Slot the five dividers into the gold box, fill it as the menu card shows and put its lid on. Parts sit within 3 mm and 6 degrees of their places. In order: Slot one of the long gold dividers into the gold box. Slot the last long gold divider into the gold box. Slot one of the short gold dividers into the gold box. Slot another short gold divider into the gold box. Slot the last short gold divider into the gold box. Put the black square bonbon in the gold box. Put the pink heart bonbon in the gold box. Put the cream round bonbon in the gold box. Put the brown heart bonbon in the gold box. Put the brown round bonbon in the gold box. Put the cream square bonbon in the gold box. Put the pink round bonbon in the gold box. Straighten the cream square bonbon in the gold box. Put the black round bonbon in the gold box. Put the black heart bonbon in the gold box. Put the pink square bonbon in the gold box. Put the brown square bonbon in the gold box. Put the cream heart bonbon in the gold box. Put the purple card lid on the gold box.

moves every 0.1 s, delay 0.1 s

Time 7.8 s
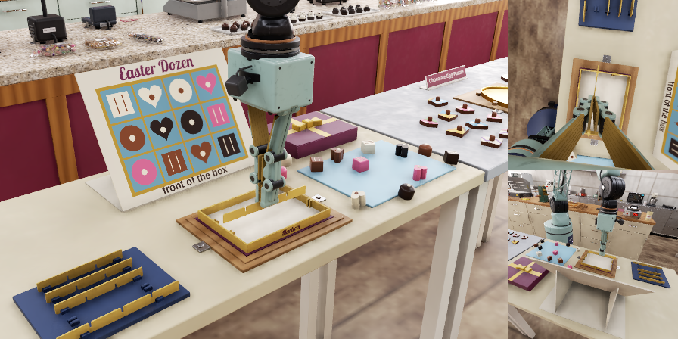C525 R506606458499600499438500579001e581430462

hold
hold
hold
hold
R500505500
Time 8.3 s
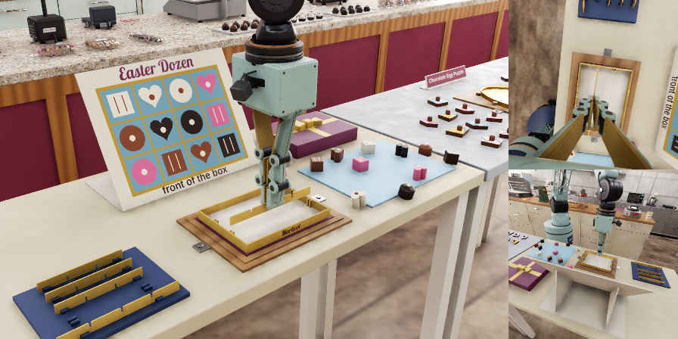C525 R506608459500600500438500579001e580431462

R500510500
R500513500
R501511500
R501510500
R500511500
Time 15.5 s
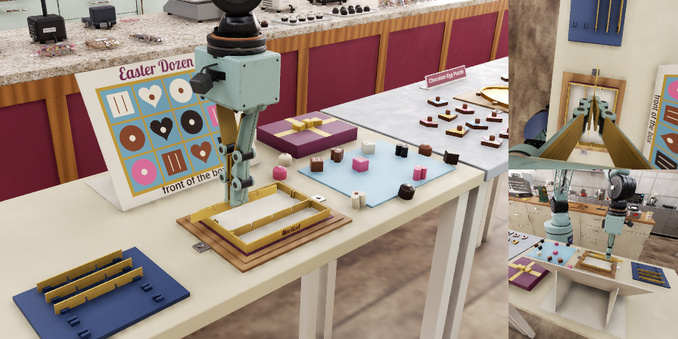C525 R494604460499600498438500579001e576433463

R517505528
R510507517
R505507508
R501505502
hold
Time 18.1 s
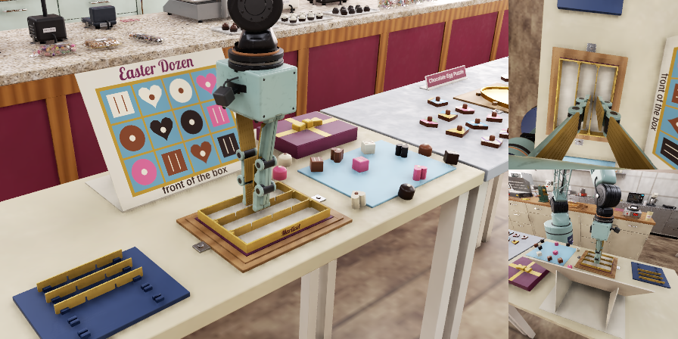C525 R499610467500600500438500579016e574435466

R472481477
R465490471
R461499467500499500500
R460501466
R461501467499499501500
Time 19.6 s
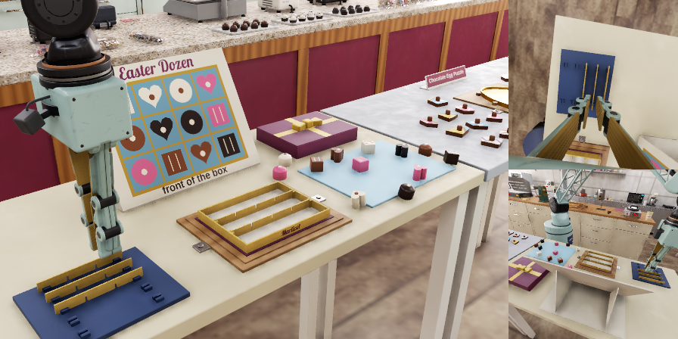C525 R441605419502600501436500577016e543467439

R489507491
R495505496
R499503500
hold
hold
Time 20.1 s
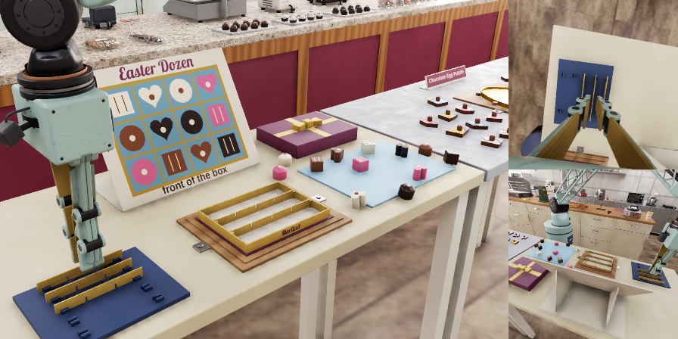C525 R438607416501600500436500577016e541470438

hold
R500504500
R500509499
R500515499
R500517500
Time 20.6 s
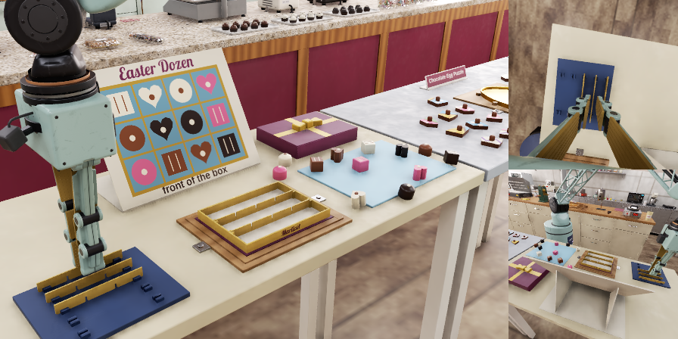C525 R438611416500600500436500577016e540471438

R500514500
R500508500
R500503500
hold
hold
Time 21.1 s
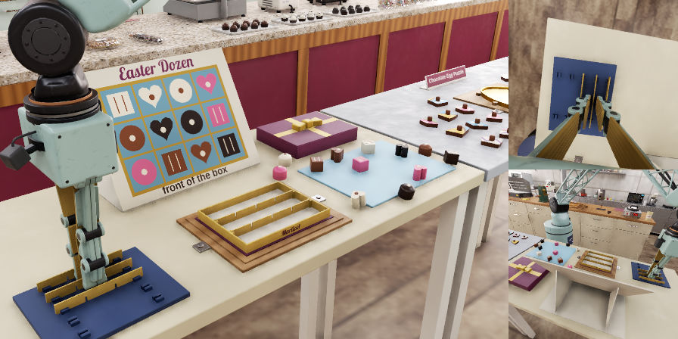C525 R438615416500600500436500577016e539473437

hold
R500500500500500500484
hold
hold
hold
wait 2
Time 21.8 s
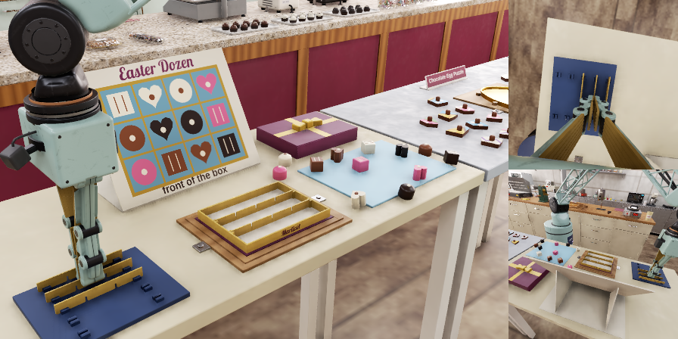C525 R438615416500600500436500577001e539473437

R500497500
R500492500
R504484503
R510476507500501500500
R521476515500508500500
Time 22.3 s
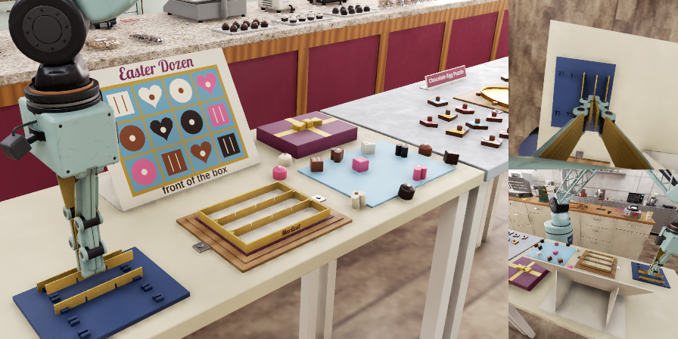C525 R440609418500600500436500577001e542468439

R533484524500520500500
R541493530500528499500
R543497532500533498500
R543500532500536498500
R543500532500536497500
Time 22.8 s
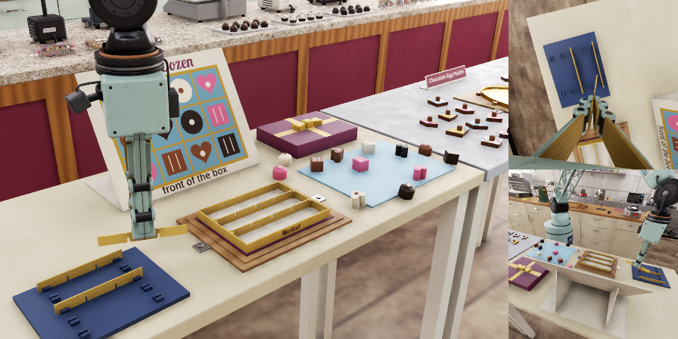C525 R461605433498600499484501599001e557450448

R543499532501536497500
R542500532501536497500
R542500531501536498500
R543500532501536498500
R543500531501534498500
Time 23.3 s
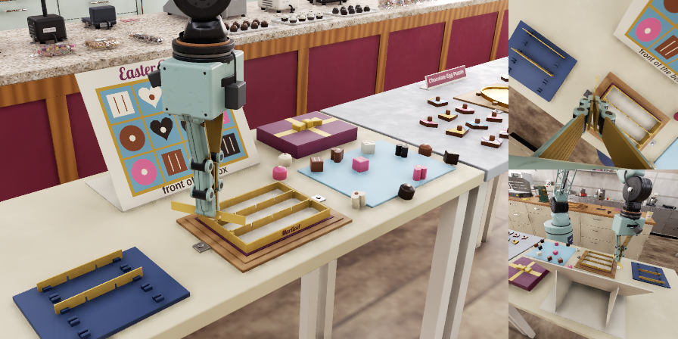C525 R484604450498600499550501586001e570438457

R540500531501531498500
R536501527500525498500
R529503522501515498500
R520506515501506498500
R510508508
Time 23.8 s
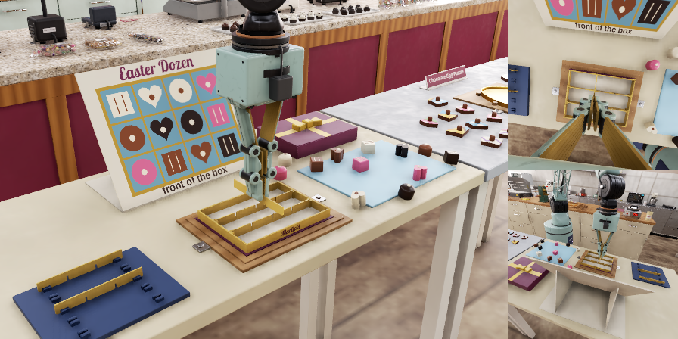C525 R502606463498600499579502561001e579431464

R503507503
hold
hold
R500500500
hold
R501502500
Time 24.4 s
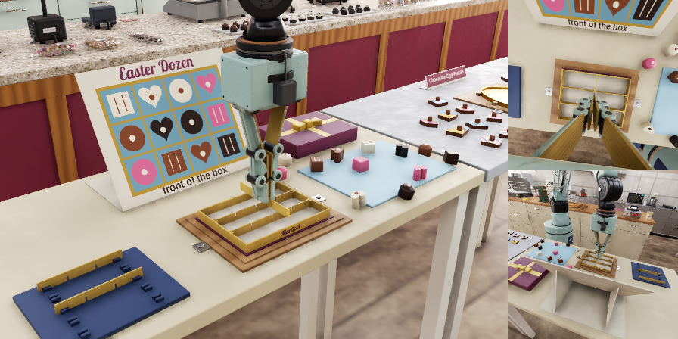C525 R503607464500600500579500562001e578432464

R501505499
R500508499
R499510499
R500510500
R500509500
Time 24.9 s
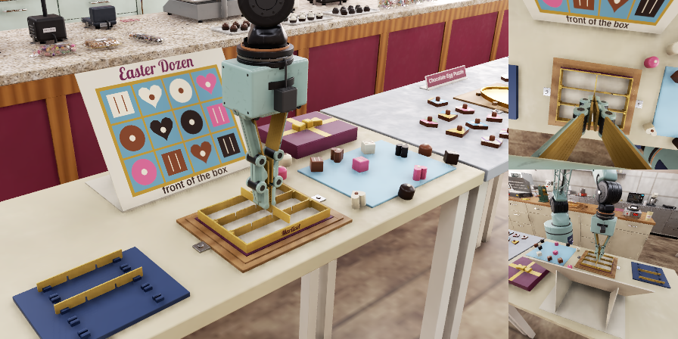C525 R503611463500600500579500562001e575434464

R500508500
R500507500
R500505500
hold
hold
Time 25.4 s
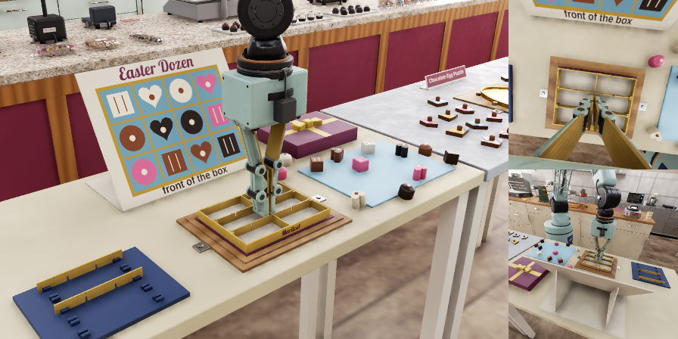C525 R503614463500600500579500562001e573435464

R500501500500500500510
hold
hold
hold
R500496500
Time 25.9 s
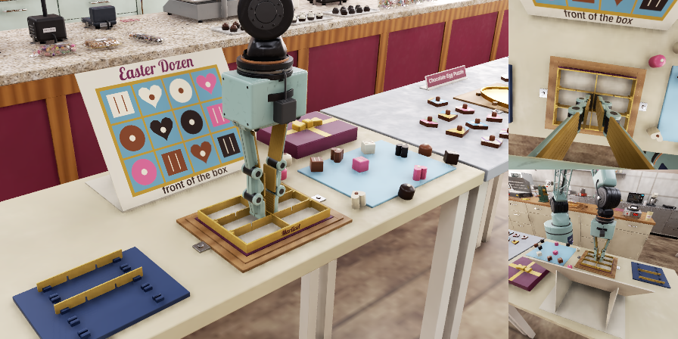C525 R503615463500600500579500562016e573435464

R500489500
R495482495500503500500
R484478486500508500500
R473481476500515499500
R466490469500524499500
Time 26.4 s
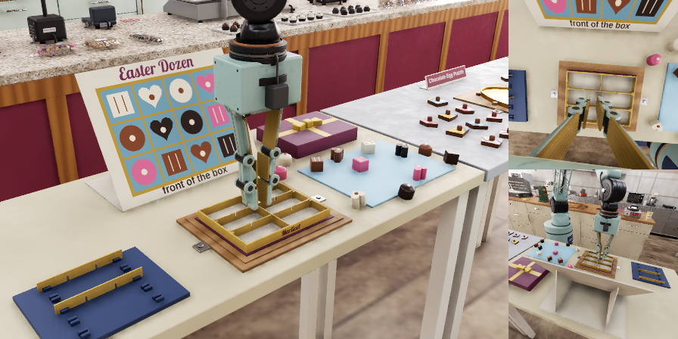C525 R497606458500600500586500552016e576434461

R462498466500530500500
R461501465500532501500
R462500466500532501500
R462501466499532501500
R462501466499532501500
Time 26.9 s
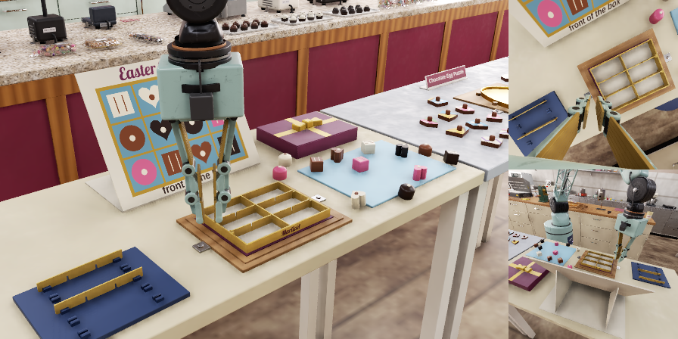C525 R476605439502600501600499495016e564443451

R461501466499532502500
R461502465499532502500
R462501466499532502500
R463501466499530502500
R464501468499527502500
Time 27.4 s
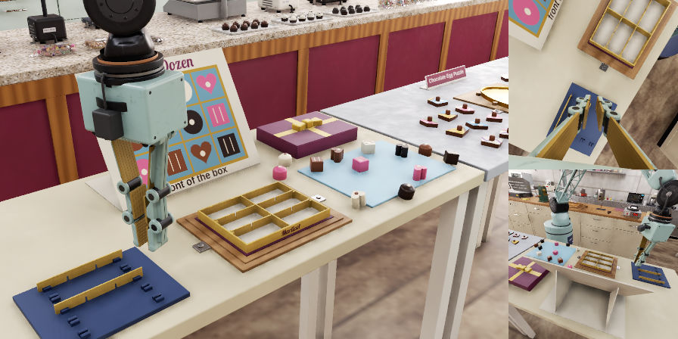C525 R455605421502600501579499439016e551457440

R468503472499521502500
R474504478499512502500
R483505485499505502500
R490506491
R496505496
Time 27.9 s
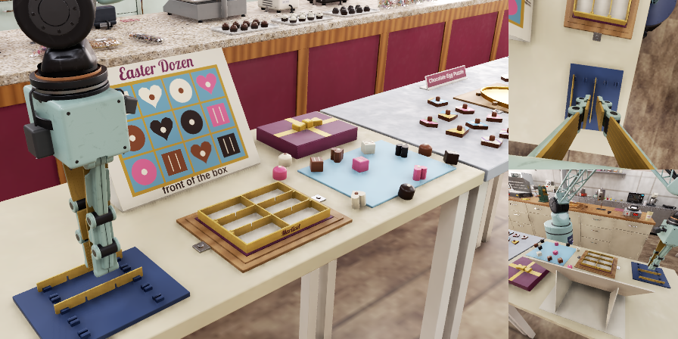C525 R443607410501600501564500423016e544467434

hold
hold
R500500501
hold
hold
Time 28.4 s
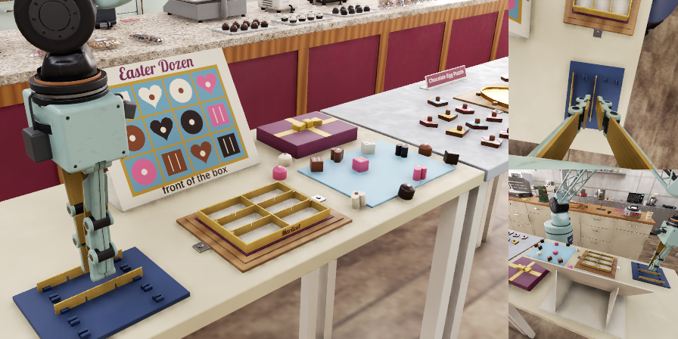C525 R443607410500600500565500424016e544467435

R500504500
R500509500
R499515500
R499517500
R500514500
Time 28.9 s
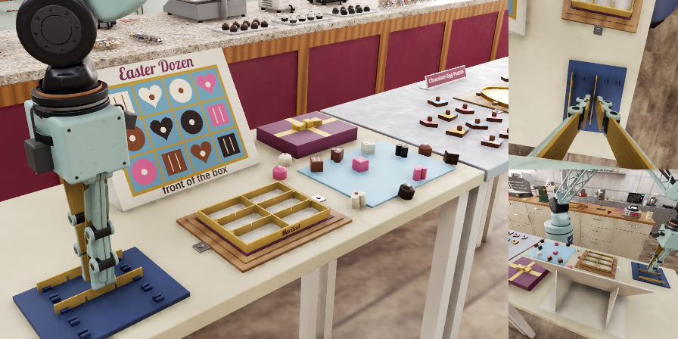C525 R443613410500600500565500424016e542469434

R500509500
hold
hold
hold
R500500500500500500484
hold
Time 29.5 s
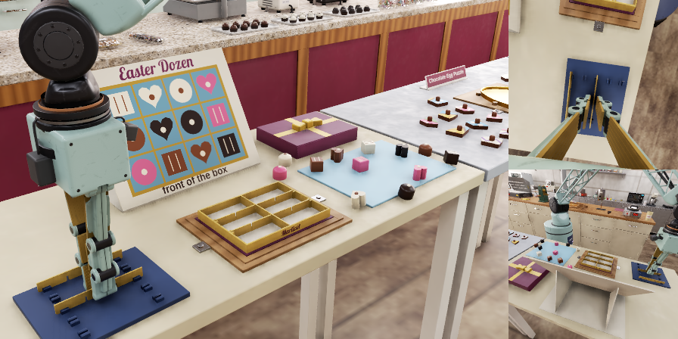C525 R443615410500600500565500424016e541470434

hold
hold
hold
hold
R500499500
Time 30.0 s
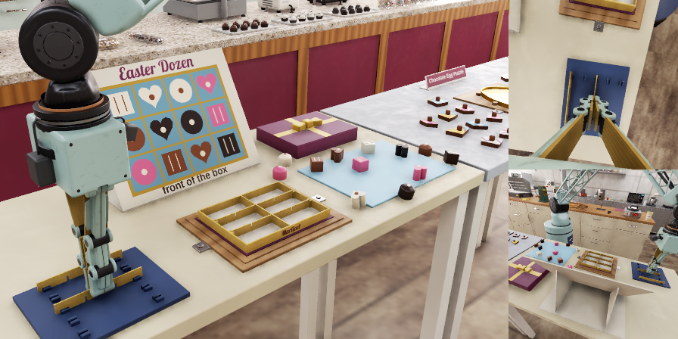C525 R443615410500600500565500424001e541470434

R500495500
R501489500
R504481504
R509476509500497500500
R520479519500487500500
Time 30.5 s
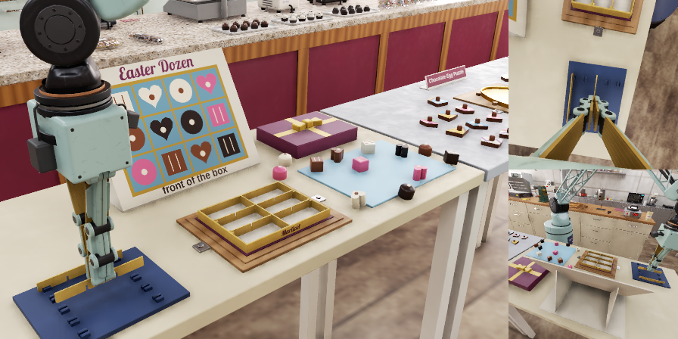C525 R445608412500600500566500425001e545465436

R530488527500477499500
R534495531500471499500
R534498531501468499500
R534500531501466499500
R534500531501466498500
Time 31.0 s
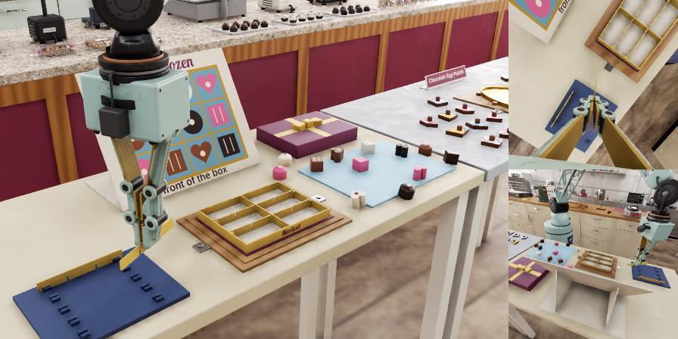C525 R462605428498600499596502471001e557450445

R533499531501466498500
R533499530501466498500
R533500531502466498500
R534500531502466498500
R533500530501468499500
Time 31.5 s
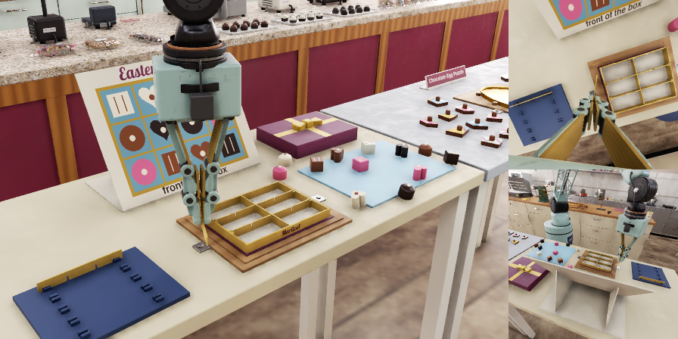C525 R481605444499600499594501535001e568440454

R531500529501472499500
R526502524501481498500
R520505519501490498500
R512507511
R506507505
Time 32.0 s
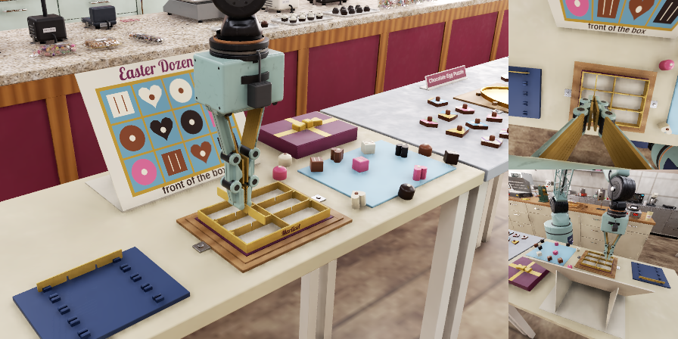C525 R494606456499600499579501562001e574435460

R501505501
hold
hold
hold
R500503500
R500507500
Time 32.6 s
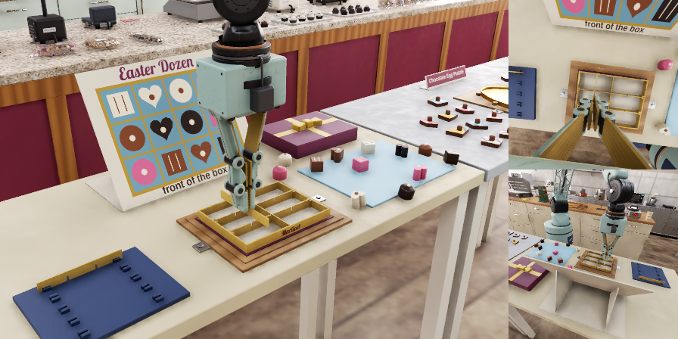C525 R494608456500600500579500561001e573436460

R500510500
R500510500
R500509500
R500509500
R500508500
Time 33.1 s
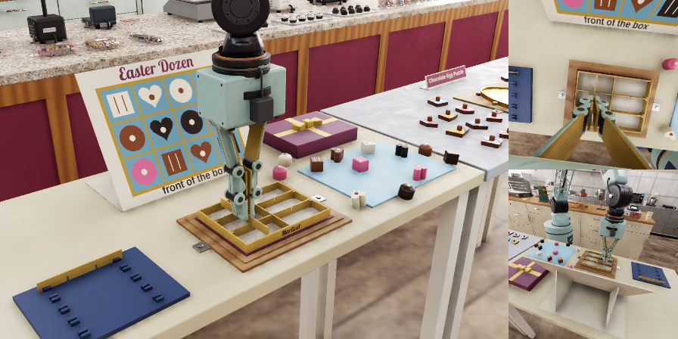C525 R494613456500600500579500561001e569438460

R500506500
R501503500
hold
hold
R500501500500500500510
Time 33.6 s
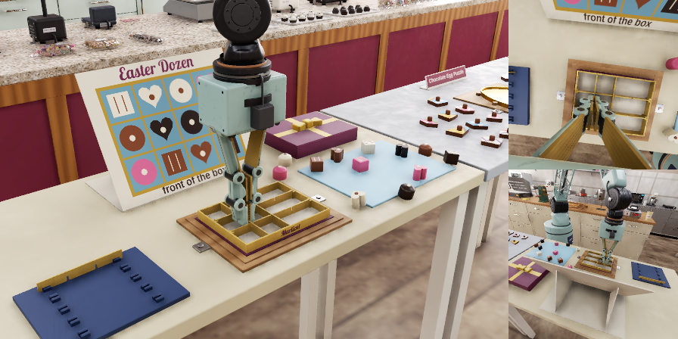C525 R494614456500600500579501561001e569439460

hold
hold
hold
R500500500
hold
R500496500
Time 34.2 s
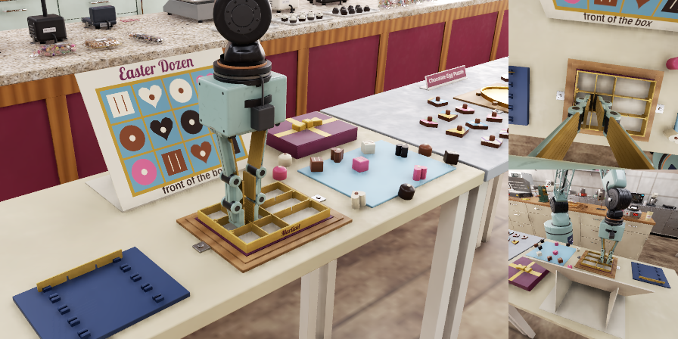C525 R494615456500600500579501561016e569439460

R500488500
R492481496500504500500
R479478488500511499500
R466483481500520499500
R460491477500529499500
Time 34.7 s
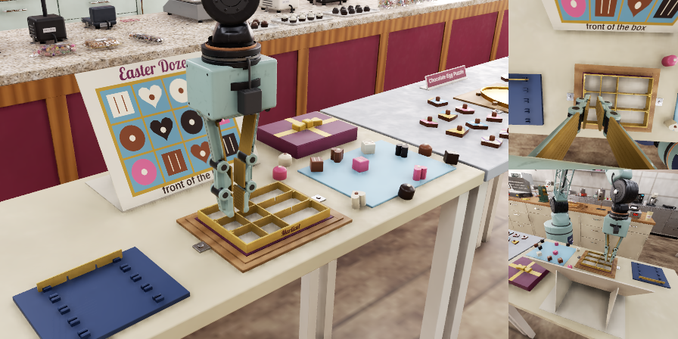C525 R486606452500600500588500548016e570438458

R456498475500535500500
R455501475500537501500
R456501476500536501500
R456501475500536502500
R455501475500536502500
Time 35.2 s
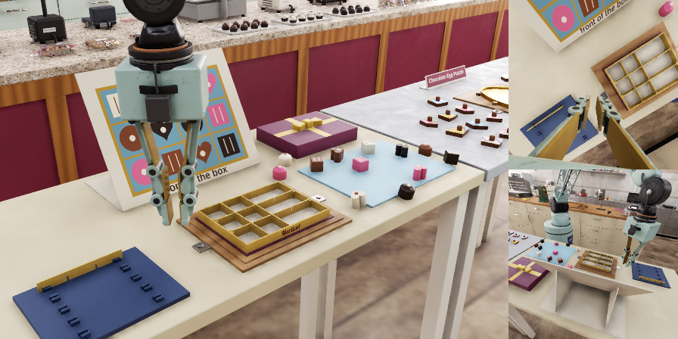C525 R462605439502600501598498482016e556451450

R455501475499536502500
R456502475499535502500
R457501476500533502500
R461502478500527502500
R468504482499517503500
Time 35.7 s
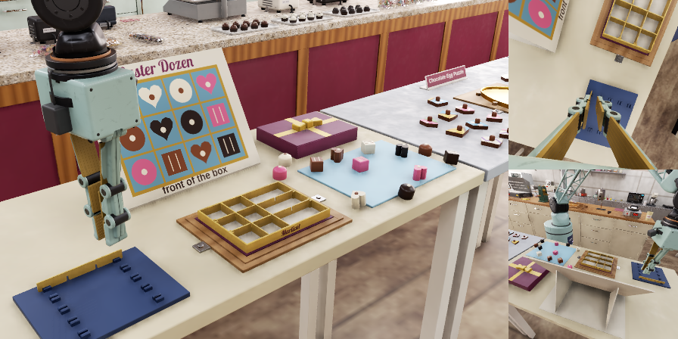C525 R439605426502600501570499429016e542468443

R477505487499508503500
R486506493499503502500
R494507497
R498503499
hold
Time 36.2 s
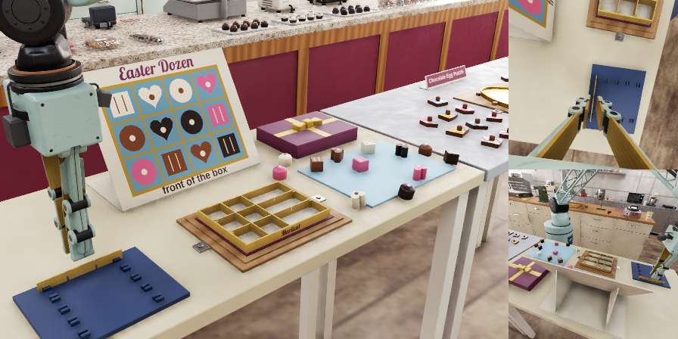C525 R433607422501600500564499423016e537474441

R500500500500500501500
hold
hold
R500504500
R500509500
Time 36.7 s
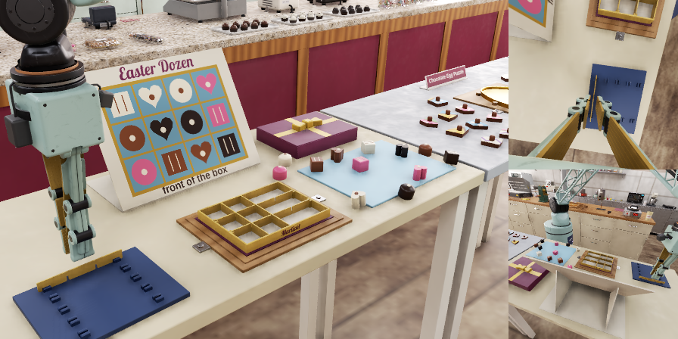C525 R433608422500600500564500423016e538473441

R500515500
R500517500
R500514500
R500509500
hold
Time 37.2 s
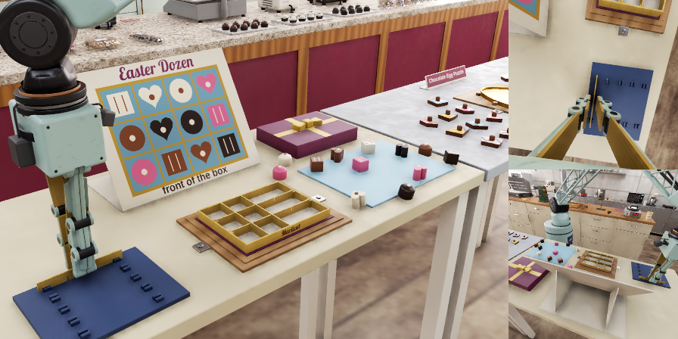C525 R432615422500600500564500423016e536476441

R500501500
hold
hold
R500500500500500500484
hold
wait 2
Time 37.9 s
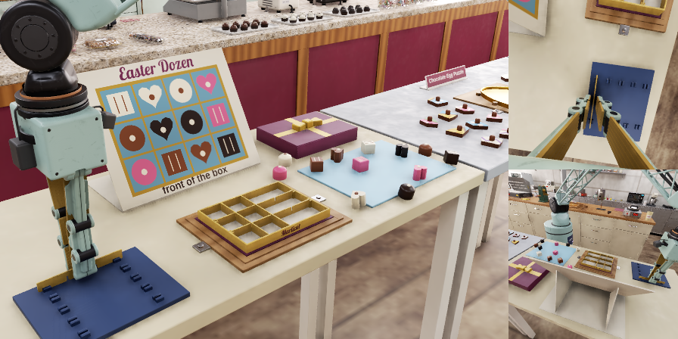C525 R432615422500600500564500423007e536476441

hold
hold
R500497500
R500491500
R504483502
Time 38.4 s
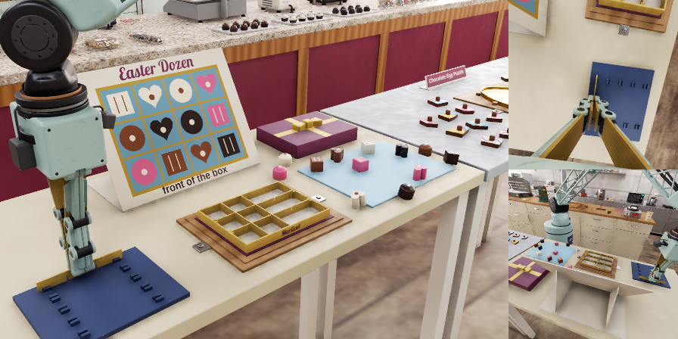C525 R432614422500600500564500423001e536476441

R510477506500499500500
R522477514500493500500
R535484522500485499500
R544492527500478499500
R546498528500473499500
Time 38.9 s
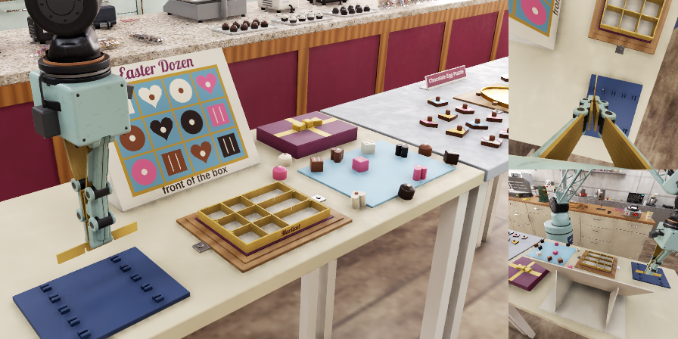C525 R444605430498600500576501435001e548459446

R546499528501471498500
R546500528501470497500
R546500528501470497500
R546500529501470498500
R546499528501470498500
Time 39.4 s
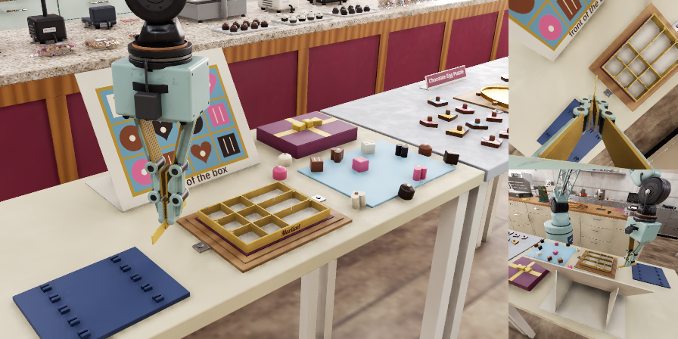C525 R469605445498600499599502484001e563443455

R546500528502470498500
R546500528502470498500
R546500528501470498500
R545500528501472497500
R543500527501475497500
